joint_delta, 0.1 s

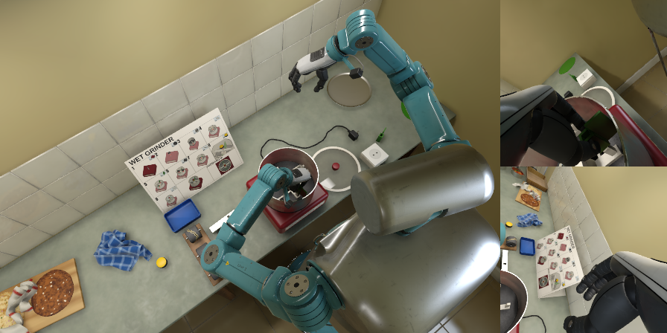R joints 89 30 -42 97 80 -102 15, 469 -127 565, 0 0 -100, 70 71 0, 36, tips 15 22 124, 21 73 126, 4 72 126. L joints 51 25 -67 111 67 -68 -16, 336 -18 229, -2 -1 -100, -1 100 -1, 4, tips 16 -33 124, 16 -59 125, 7 -45 62. Torso joints 452. Base. Camera 41 322 1289, 40 -21 -89, -58 -82 -7

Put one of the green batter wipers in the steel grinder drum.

R500500500500500500500501t500500500i500500500m500500500 L499501500497502504490496t501484495i502514495m500500500 B500500500
